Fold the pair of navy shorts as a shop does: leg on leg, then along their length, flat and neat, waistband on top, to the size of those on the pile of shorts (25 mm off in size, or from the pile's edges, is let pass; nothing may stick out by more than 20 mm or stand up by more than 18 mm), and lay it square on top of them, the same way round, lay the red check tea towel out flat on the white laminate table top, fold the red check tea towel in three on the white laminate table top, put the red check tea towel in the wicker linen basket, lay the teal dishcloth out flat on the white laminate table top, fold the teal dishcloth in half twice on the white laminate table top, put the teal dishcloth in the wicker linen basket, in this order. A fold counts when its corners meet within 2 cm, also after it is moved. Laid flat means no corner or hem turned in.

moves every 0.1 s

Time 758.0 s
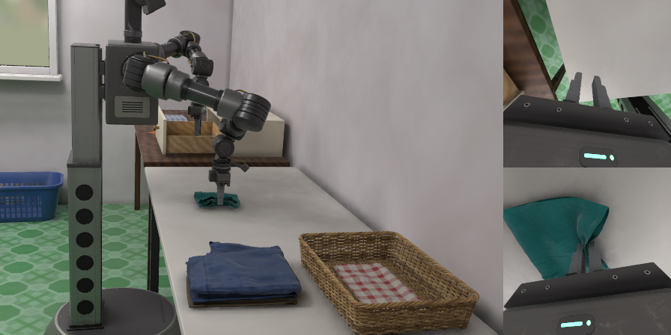C514 R485661755499600504521504402008e509567701 L453623876500600500487500401021e434527927

R500489502497500500500
R500490502497500499500
R499491502
hold
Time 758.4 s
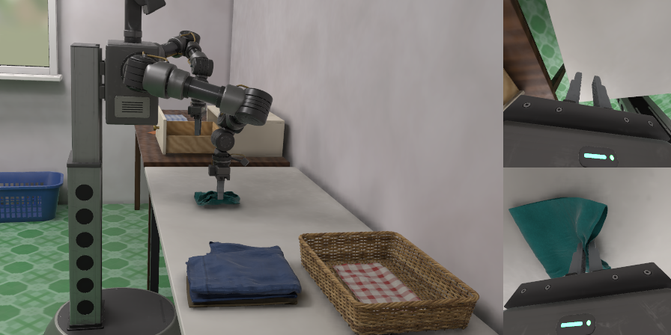C514 R485657755500600501521501402008e511564706 L453623876500600500487500401021e434527927

R500499500499500500500
hold
hold
R500495502e502492504
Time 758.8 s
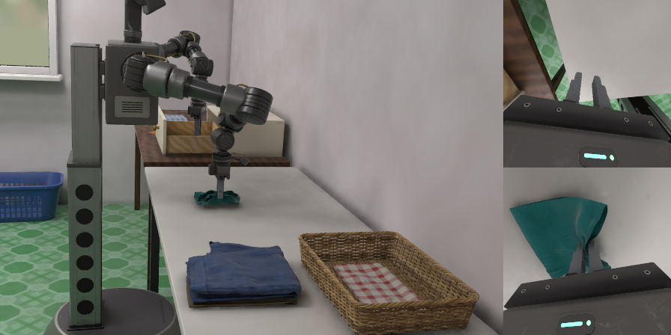C514 R485656756500600500521500402008e511563707 L453623876500600500487500401021e434527927

R499491504e504484509
R498488506e505480512
R498487507e503484512
R498486507e503486509
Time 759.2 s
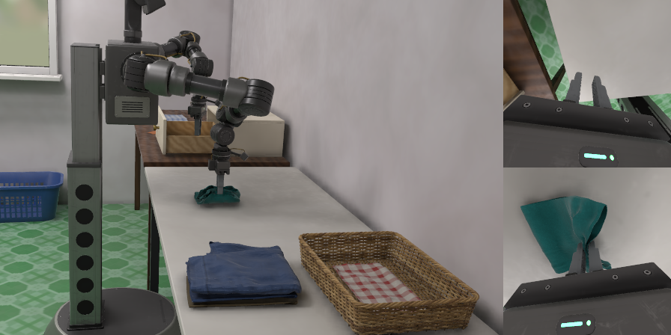C514 R484653757500600500521500402008e512557711 L453623876500600500487500401021e434527927

R498485508e502487510
R498485509e502487511
R497484511
R496485513
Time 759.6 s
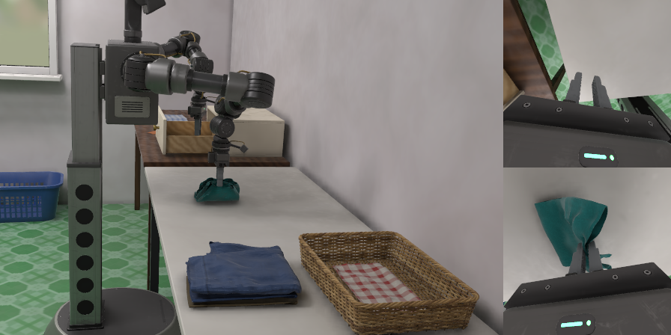C514 R484645762500600500521500402008e513551716 L453623876500600500487500401021e434527927

R497484514e501480518
R497485515e500475522 Le500501500
R496484516e499477521 Le501497498
R496484516e498482519
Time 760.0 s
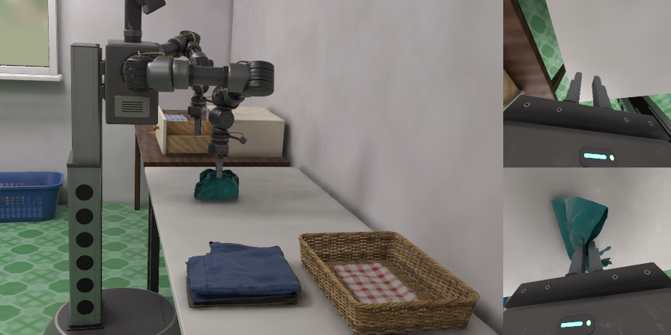C514 R482640767500600500521500402008e513542724 L453623876500600500487500401021e434527927

R497482515
R497481513
R497480511
R498478510
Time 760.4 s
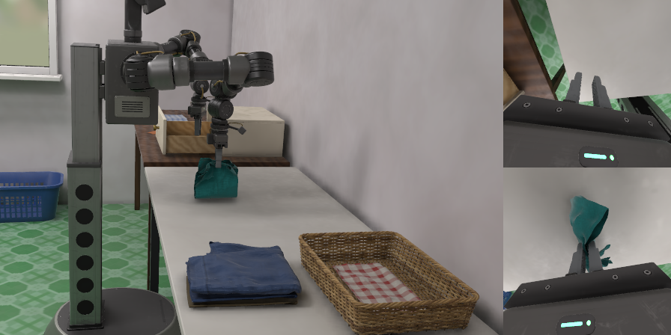C514 R481631774500600500521500402008e512535730 L453623876500600500487500401021e434526927

R499477509
R500477507
R500477505
R500478502
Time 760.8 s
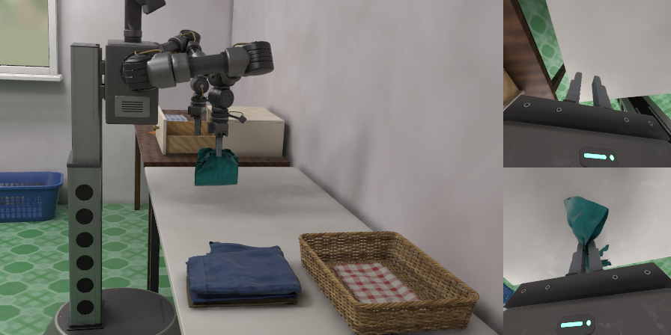C514 R481621777500600500521500402008e511527731 L453623876500600500487500401021e434526927

R501478500
R501479499
R502480498
R502480498
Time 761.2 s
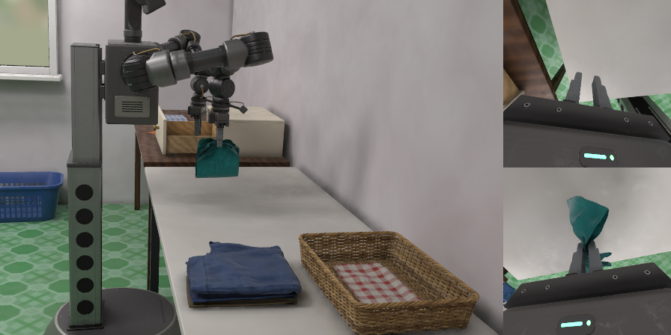C514 R481612777500600500521500402008e509519729 L453623876500600500487500401021e434526927

R502481497e495480492
R502481496e495482491
R502482495e496485489
R502484495
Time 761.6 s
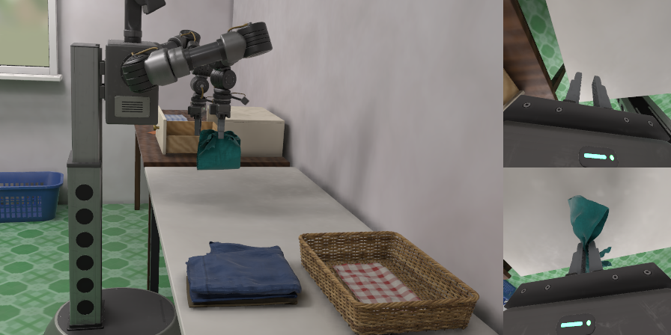C514 R482605776500600500521500402008e507512725 L453623876500600500487500401021e434527927

R503486494
R503487494
R502489495
R501494497
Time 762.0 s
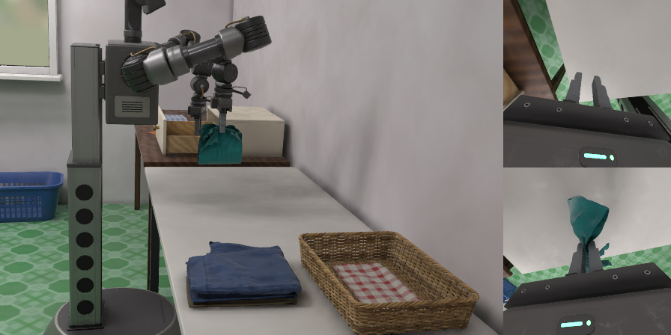C514 R483598773500600500521500402008e506508721 L453623876500600500487500401021e434526927

hold
hold
hold
hold
